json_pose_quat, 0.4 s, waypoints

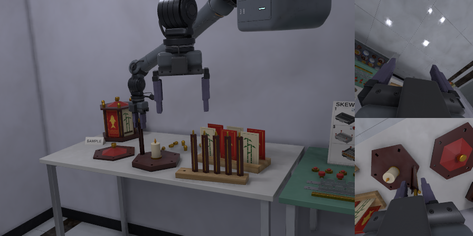R 364 -674 179, 0 0 -100, 56 -83 0, 38. L 440 330 462, 0 0 -100, 94 -34 0, 94. Base. Camera 681 1125 628, -27 -94 -23, -96 29 -5
{"right": {"position": [0.364, -0.674, 0.179], "rotation": [0.001, -0.956, -0.293, -0.001], "gripper": 0.038}, "left": {"position": [0.440, 0.330, 0.462], "rotation": [0.000, -0.819, -0.573, 0.000], "gripper": 0.094}, "base": [0.000, 0.000, 0.000]}

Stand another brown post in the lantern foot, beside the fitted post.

{"right": {"position": [0.363, -0.671, 0.229], "rotation": [0.000, -0.954, -0.301, -0.001]}}
